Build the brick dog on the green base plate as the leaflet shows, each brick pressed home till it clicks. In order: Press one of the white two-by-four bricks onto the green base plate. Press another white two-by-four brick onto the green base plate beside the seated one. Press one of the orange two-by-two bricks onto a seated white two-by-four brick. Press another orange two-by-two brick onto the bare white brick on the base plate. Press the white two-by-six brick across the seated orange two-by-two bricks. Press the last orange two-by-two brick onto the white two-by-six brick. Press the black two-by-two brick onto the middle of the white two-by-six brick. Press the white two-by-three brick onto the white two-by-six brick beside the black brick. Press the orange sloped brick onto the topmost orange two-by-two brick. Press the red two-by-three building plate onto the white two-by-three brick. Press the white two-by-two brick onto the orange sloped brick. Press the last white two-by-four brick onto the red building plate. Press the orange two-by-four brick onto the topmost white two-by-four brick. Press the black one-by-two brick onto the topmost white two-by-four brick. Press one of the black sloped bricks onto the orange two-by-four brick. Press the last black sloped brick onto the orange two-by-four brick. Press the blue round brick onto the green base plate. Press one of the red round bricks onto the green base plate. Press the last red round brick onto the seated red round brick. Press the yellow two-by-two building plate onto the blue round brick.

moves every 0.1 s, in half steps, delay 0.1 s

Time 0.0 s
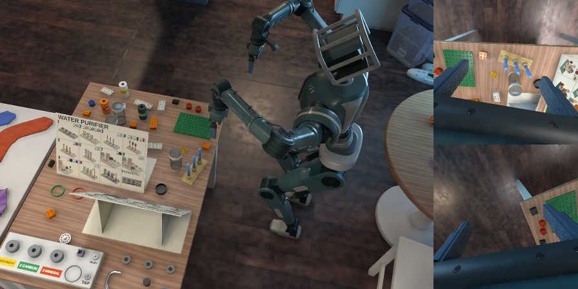C554 R552813598501600500463500407110e602769653 L511813504500600500463500407110e558757444

hold
R500494500 L500494500
R500480500e500482500 L500480500e500482500
R500464500e500464500 L500464500e500464500
R500460500e500456500 L500460500e500456500
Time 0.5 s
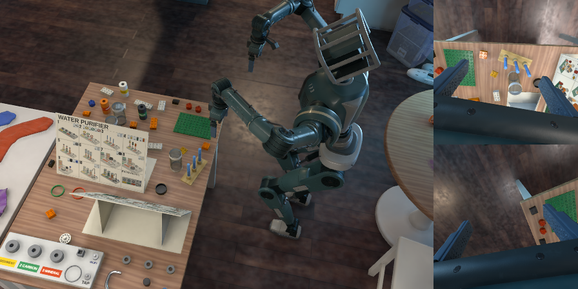C554 R552810598501600500463500407110e602768653 L511810504500600500463500407110e558756444

R500468500e500464500 L500468500e500464500
R500482500e500480500 L500480500e500478500
R500494500
L500500500
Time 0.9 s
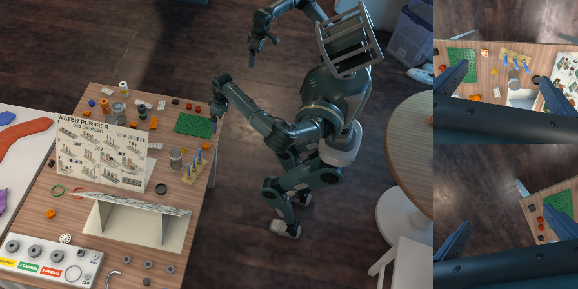C554 R552805598501600500463500407110e602760653 L511804504500600500463500407110e558749444

hold
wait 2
L500500497
L499500489500502500500
L502498477499504501500
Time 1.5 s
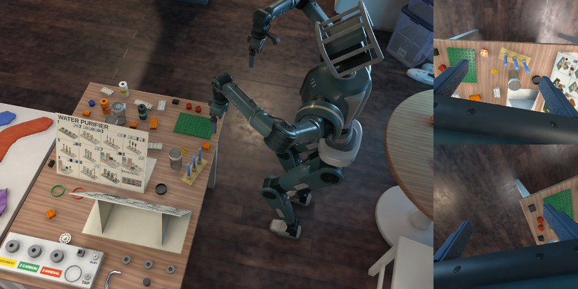C554 R552805598501600500463500407110e602760653 L511804503500600500463500407110e558749444

L502498467499506501500e517502481
L502500459499506501500e523504475
L504500450499510501500e527510470
L505504443500512500500e529516464
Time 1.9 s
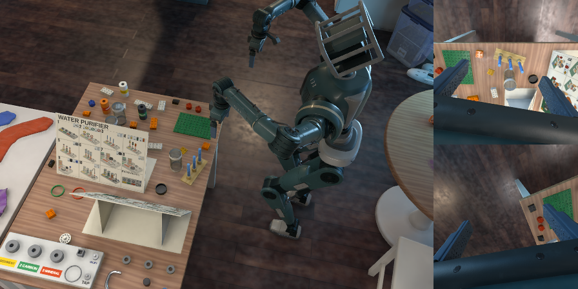C554 R552805598501600500463500407110e602760653 L512804497499600499460499409110e561750440

L511508440500514500500e532520461
L514512440500518500500e533526460
L518518441501522499500e535534458
L520524445503524497500e533542460
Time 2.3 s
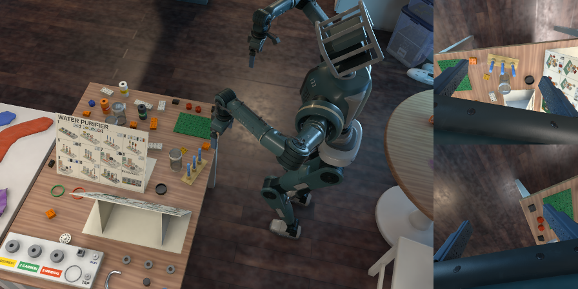C554 R552805598501600500463500407110e602760653 L514806483499600500448499414110e568754432

L523530453505528497500e529548462
L525536463507534495500e525556463
L525540474507538495500e520558469
L525546487508544497500e510566477
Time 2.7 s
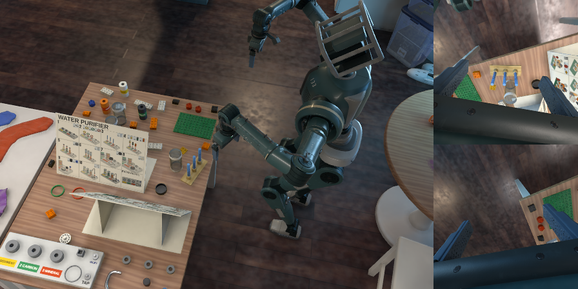C554 R552805598501600500463500407110e602760653 L519813474502600505431505428110e574765424

L524546500508548497500e503568481
L523546513508552497500e494568489
L523544526510558498500e486568495
L518540537510560501500e476564503
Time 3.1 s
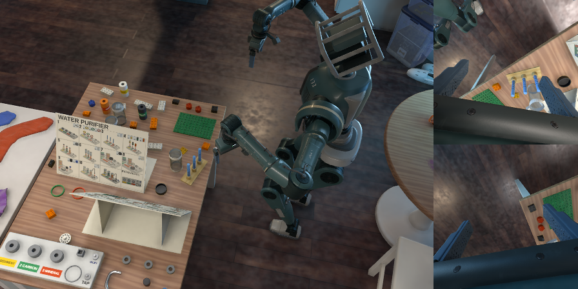C554 R552805598501600500463500407110e602760653 L524823475507599510410510458110e575779420

L515534546509564502500e471562509
Re501500501 L516530552506564503500e463556518
L513522555506564505500e459546522
L510514557503564508500e456534525
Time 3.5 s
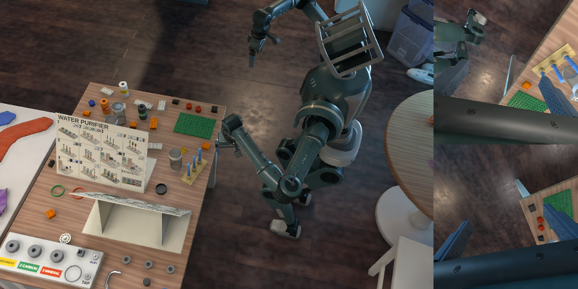C554 R552805598501600500463500407110e602760653 L527829484510599512401510498110e569792421

L510510555500564508500e455528529
L510506552499560510500e456520531
L508504548498556509500e458514532
L507500544498552509500e459508533
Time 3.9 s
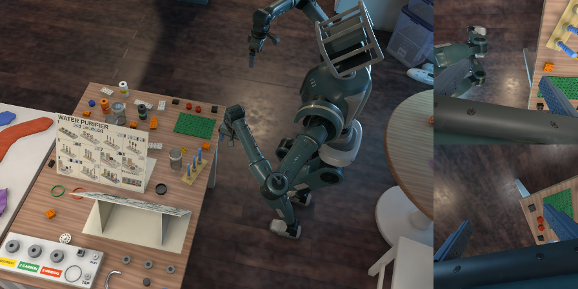C554 R552805598501600500463500407110e602760653 L530832496508599508412503547110e560798428

L506496538496548510500e465502530
L506496532495542509500e469498526
L506496527495536509500e474494523
L503496521496528507500e480494520
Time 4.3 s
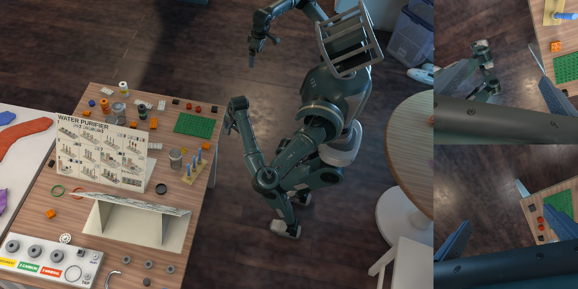C554 R552805598501600500463500407110e602760653 L531831504503600503433500574110e552799434

L502496515496522504500e484494515
L502498510497514503500
L500498506499508501500
hold
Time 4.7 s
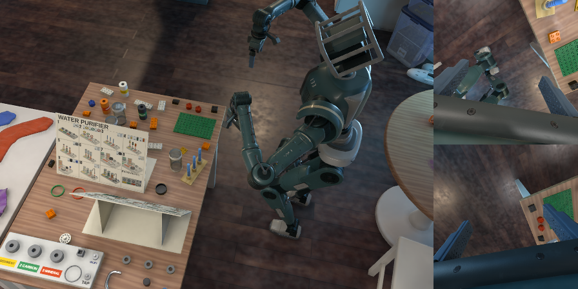C554 R552805598501600500463500407110e602760653 L532830507500600500444500583110e548798437

hold
hold
B501500503
B502501511
B504503521
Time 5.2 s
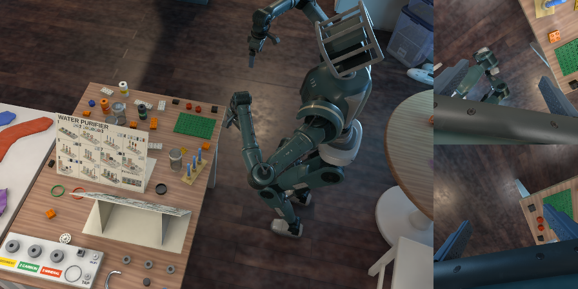C554 R552805598501600500463500407110e602760653 L531830507500600500444500583110e548798438

B506505532
B508506541
B509506550
B510507558
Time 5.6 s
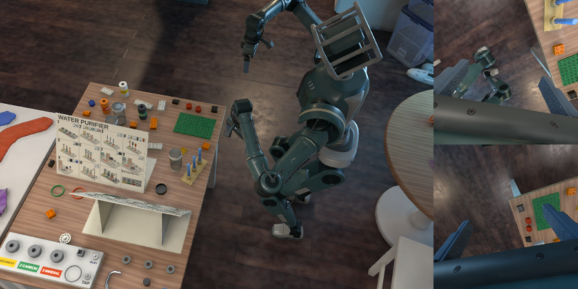C554 R544805590501600500471500404110e589760648 L532830497500600500437500578110e555798430

B512509565
B513510571
B514511576
B515511581
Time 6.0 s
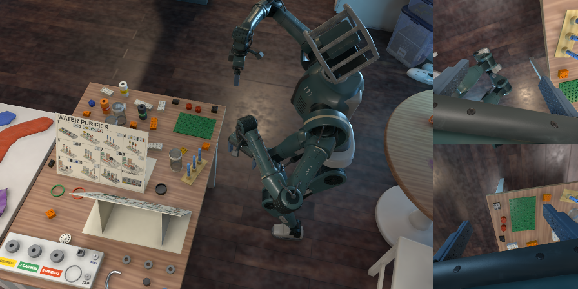C554 R529805567501600500492500400110e564760636 L536830474500600500422500563110e570798415

B515511582
B515511583
B515512583
B515512582
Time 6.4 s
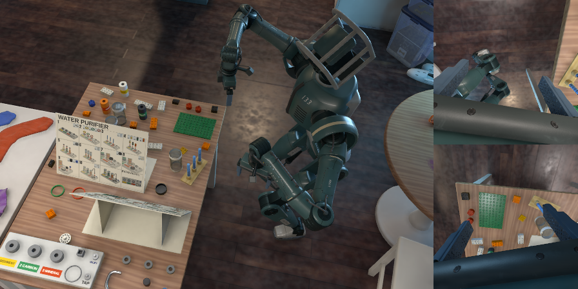C554 R518805538501600500516500401110e536760613 L547830449500600500409500543110e595798400

B514511579
B513510575
B512509569
B512508563
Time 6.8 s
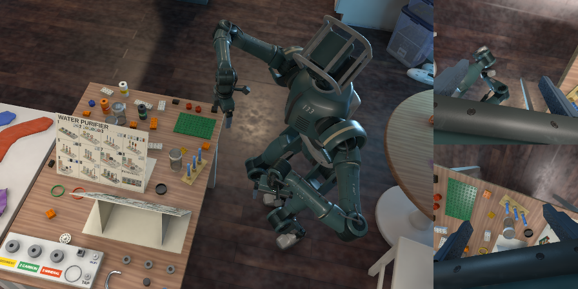C554 R514805508501600501538500407110e514760586 L563830429500600500402500521110e621798391

B510507556
B509507548
B507505538
B505504528
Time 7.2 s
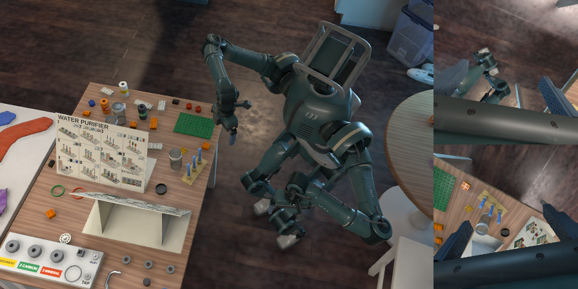C554 R516805488500600501552500415110e503760563 L576830417500600500400500505110e640798389

B503502518
B502501508
hold
hold
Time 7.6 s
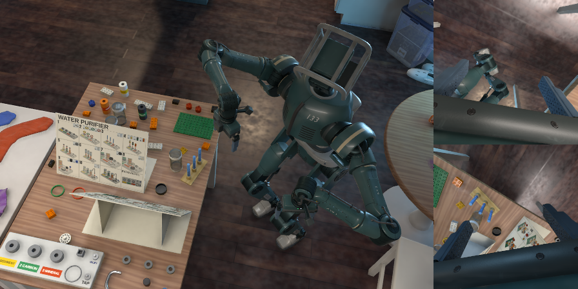C554 R517805482500600501556500417110e500760554 L581830414500600500400500501110e648798389

hold
hold
hold
R487512518500510500460
R472526540500522500460
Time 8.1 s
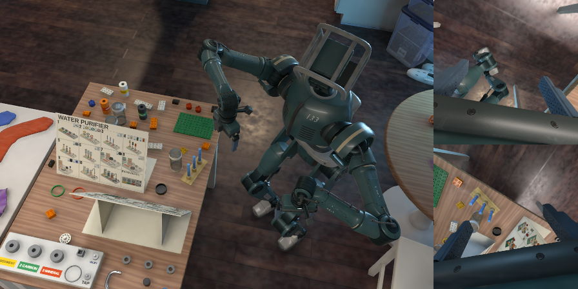C554 R517805483500600501556500417110e500760554 L580830414500600500400500501110e647798389

R454542563500538500460
R441552581500548500460
R434558591500554500460
R432562594500556500465e507540603
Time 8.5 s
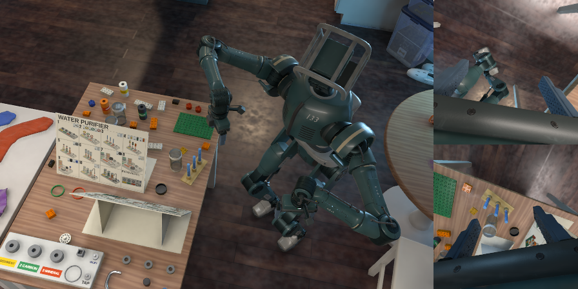C554 R508813494500600500534500406078e498766568 L580830414500600500400500501110e647798389

R432562594500556500500e515538600
R432562594500556500500e522538592
R432562594500556500500
R432562594501556501500
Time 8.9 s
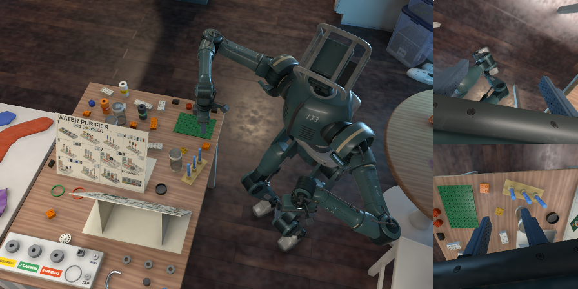C554 R494826514501600500493500400043e501774589 L580830414500600500400500501110e647798389

R432560594501554501500
R432560594500554500500
R430562596500556500500
R432562594500556503500
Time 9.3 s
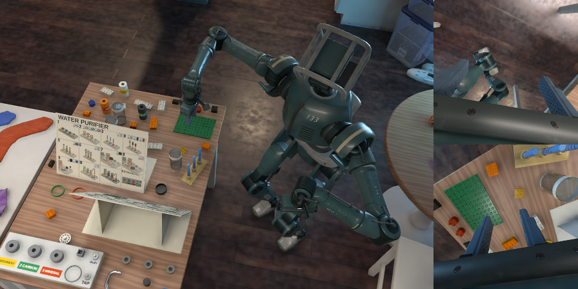C554 R480839534501600500455500411043e507783604 L580830414500600500400500501110e647798389

R432562594500556503500
R432560594500556500500
R432562594500556500500e515508513
R432562594501554501500
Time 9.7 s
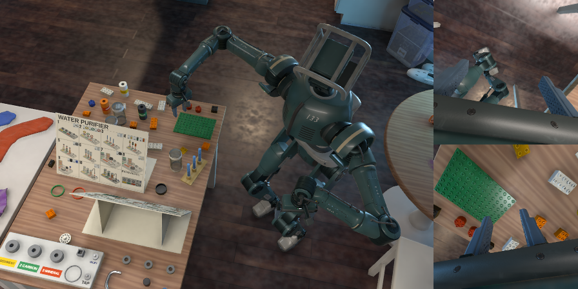C554 R466852555501600500422500437043e513788612 L580830414500600500400500501110e647798389

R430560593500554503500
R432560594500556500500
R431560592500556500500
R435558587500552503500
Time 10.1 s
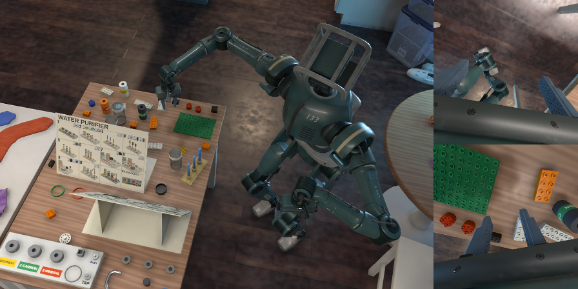C554 R453863572500600500405500468043e513790612 L580830414500600500400500501110e647798389

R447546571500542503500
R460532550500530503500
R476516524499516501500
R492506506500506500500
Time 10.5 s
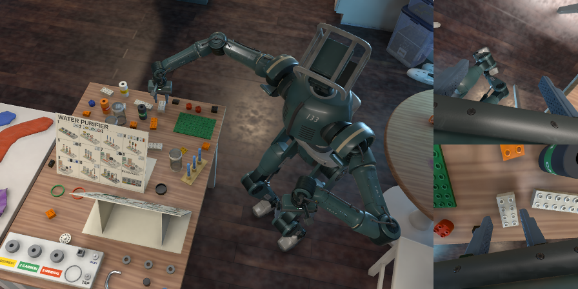C554 R441875590500600500400500504043e509793606 L580830414500600500400500501110e647798389

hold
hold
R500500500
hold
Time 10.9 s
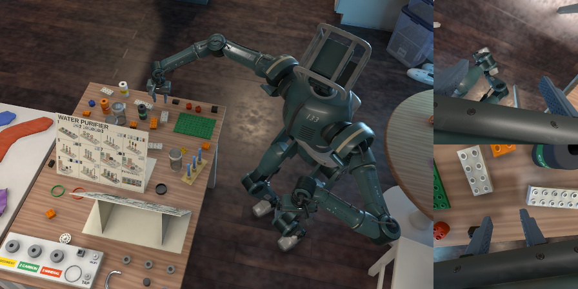C554 R440876591500600500400500507043e508794605 L580830414500600500400500501110e647798389

hold
R506500481
R515500460
R522498434e501488501
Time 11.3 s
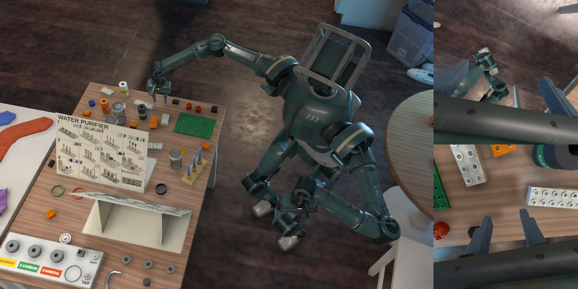C554 R440876591500600500400500507043e508794605 L580830414500600500400500501110e647798389

R528498421e496486496
R526498426500498500500
R520500445
R511500470
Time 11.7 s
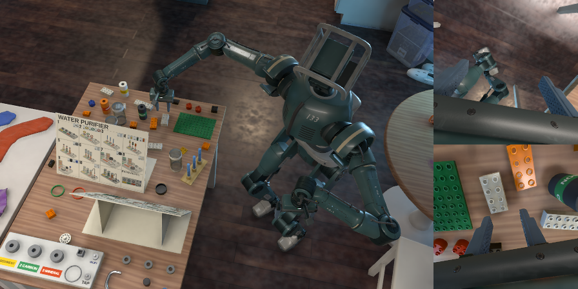C554 R445876576500600501400500506043e508791605 L580830414500600500400500501110e647798389

hold
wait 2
R500500500
R500502497
R501518490
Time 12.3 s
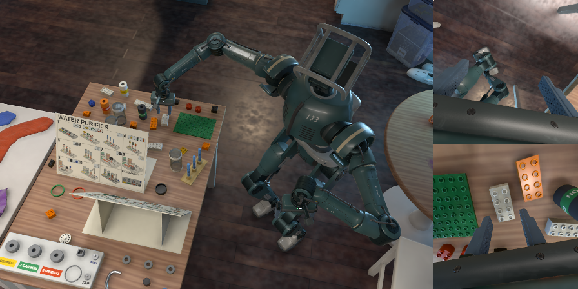C554 R446876572500600500400500506043e507791604 L580830414500600500400500501110e647798389

R502536486
R502546489
R501546496
R501530499
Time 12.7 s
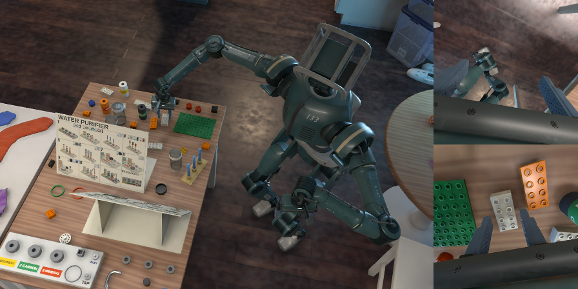C554 R447882570500600501400500506043e506793601 L580830414500600500400500501110e647798389

hold
hold
hold
R500500500499500501460
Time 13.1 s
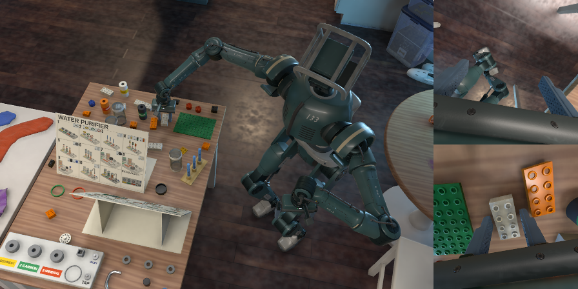C554 R447885570500600500400500506043e505795600 L580830414500600500400500501110e647798389

R500500500499500501460
R500500500500500500460
R500500500500500500467
hold
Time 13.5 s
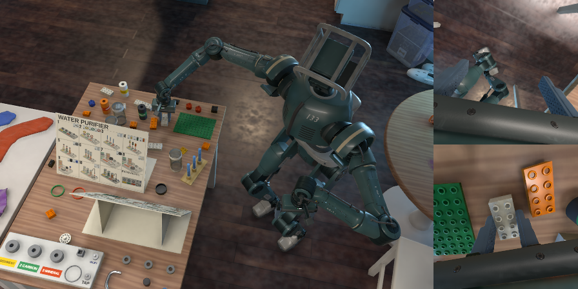C554 R447885570500600500400500506031e505795601 L580830414500600500400500501110e647798389

R499500501
hold
hold
hold
R501476499
